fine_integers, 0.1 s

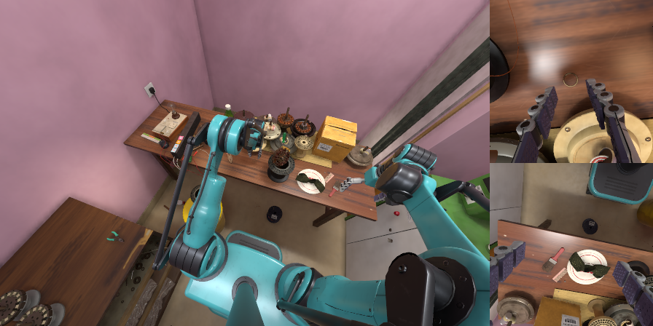R 420 -327 298, 0 0 -100, 0 100 0, 116. L 635 159 64, 0 0 -100, -9 100 0, 44. Camera 42 22 918, 51 17 -84, 32 -95 0
42018,-32728,29760,-6,-31399,-9,11600,63461,15860,6376,1379,-31363,58,4373

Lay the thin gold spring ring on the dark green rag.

41951,-32734,29774,-6,-31407,-1,11600,63500,15817,6176,1370,-31400,39,4373
